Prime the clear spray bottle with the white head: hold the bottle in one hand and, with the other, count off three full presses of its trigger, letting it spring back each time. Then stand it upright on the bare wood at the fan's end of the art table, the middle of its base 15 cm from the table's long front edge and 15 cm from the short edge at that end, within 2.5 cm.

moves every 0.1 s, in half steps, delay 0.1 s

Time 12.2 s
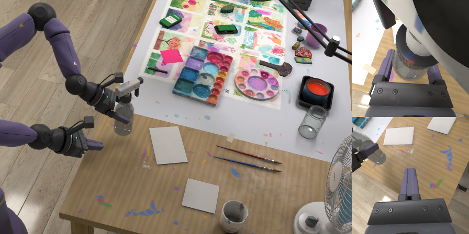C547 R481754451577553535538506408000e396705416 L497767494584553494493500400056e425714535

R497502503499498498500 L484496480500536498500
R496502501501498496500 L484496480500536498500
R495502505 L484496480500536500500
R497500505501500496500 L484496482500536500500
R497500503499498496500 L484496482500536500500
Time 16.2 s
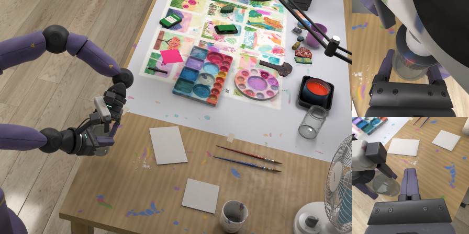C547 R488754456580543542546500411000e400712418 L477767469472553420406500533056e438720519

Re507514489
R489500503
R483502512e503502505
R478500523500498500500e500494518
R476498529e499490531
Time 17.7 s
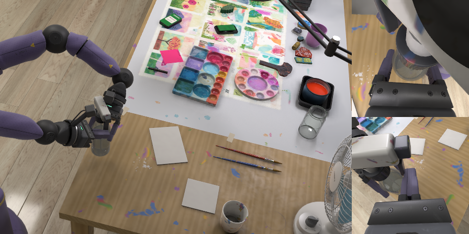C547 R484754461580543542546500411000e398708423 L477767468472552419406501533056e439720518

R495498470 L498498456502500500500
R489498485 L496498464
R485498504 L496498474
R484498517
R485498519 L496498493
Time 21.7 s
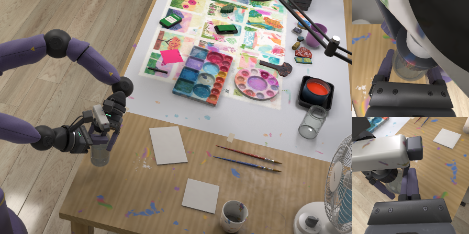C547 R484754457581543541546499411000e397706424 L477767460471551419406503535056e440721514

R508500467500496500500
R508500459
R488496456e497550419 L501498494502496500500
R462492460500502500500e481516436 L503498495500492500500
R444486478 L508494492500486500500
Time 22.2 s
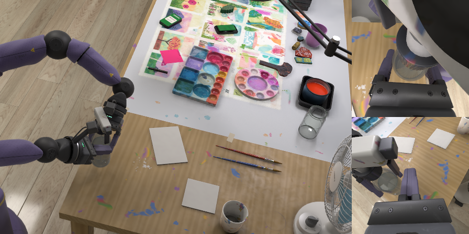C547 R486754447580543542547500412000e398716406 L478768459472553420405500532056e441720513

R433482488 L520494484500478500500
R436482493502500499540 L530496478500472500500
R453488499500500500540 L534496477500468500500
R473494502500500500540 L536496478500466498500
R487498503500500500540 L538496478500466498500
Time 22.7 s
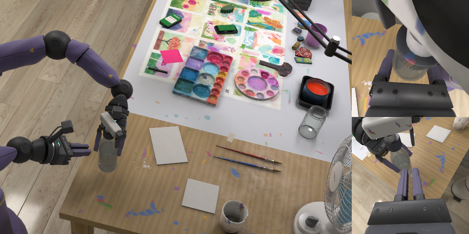C547 R472749444580543542546499411015e390718390 L486767454490553416401500512056e441720512

R492500500500498500539 L536496478500468500500
L536498478500466500500
L534506479500466500500
R496500501 L527518484500466500500
L517526490500468498500
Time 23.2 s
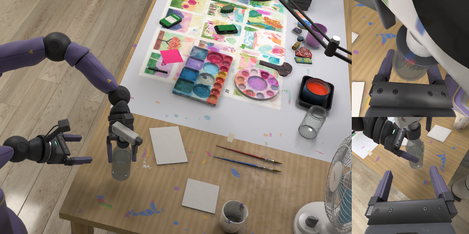C547 R471749444580543542547499412068e390718389 L497768448517553417402500480056e441719509

L507528498500472498500
L500524502500478500500
L497516503500484500500
L498508501500490500500
L496506501
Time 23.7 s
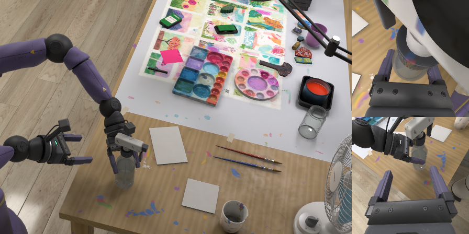C547 R471749444580543542547499412068e390718389 L500775447536553423409500458056e441721511

L496502499
L496500499
hold
hold
hold
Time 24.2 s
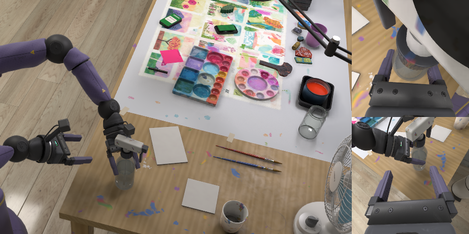C547 R471749444580543542547499412068e390718389 L500776447537553424410500456056e442722511

hold
R492500500
hold
R494498501
hold
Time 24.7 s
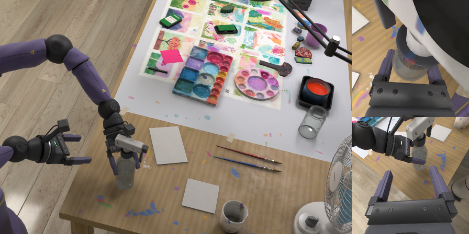C547 R471749444580543542547499412068e390719389 L500776447537553424410500456056e442722510

hold
L496500501500500500513
hold
hold
hold
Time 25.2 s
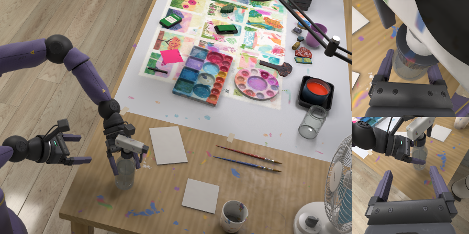C547 R471749444580543542547499412068e390719389 L500776447537553424410500456064e442722510

hold
hold
L488498518504500501500
L476496539509500504500
L464486565517500508500
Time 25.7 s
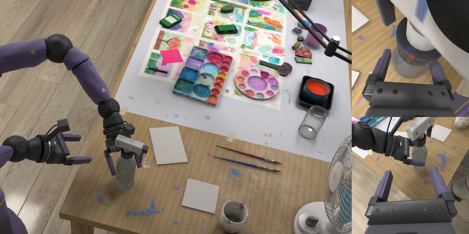C547 R471749444580543542547499412068e389718389 L499777450537555425410500456068e440720513

L455474584522502510500
L453462585524502510500
L459454576524500512500
L470458557519498509500e468452496
L481470535513500505500e481476502
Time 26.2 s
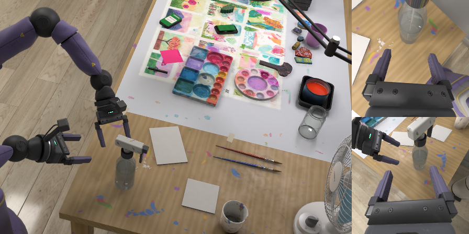C547 R471749444580543542547499412068e389719389 L489768471531571437410500456068e429702518

L490484516
L495494505
hold
hold
hold
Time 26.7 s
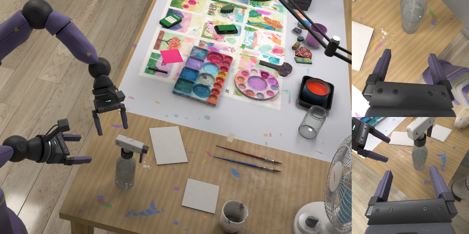C547 R471749444580543542547499412068e390719389 L487765474529574440410500457068e427700519

hold
hold
hold
hold
hold
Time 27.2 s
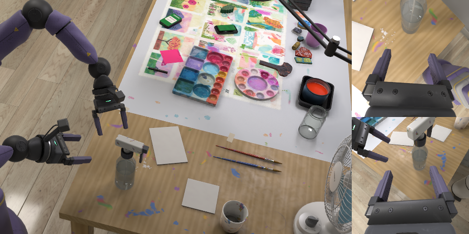C547 R471749444580543542547499412068e389718389 L487765474529574440410500457068e427700519

done
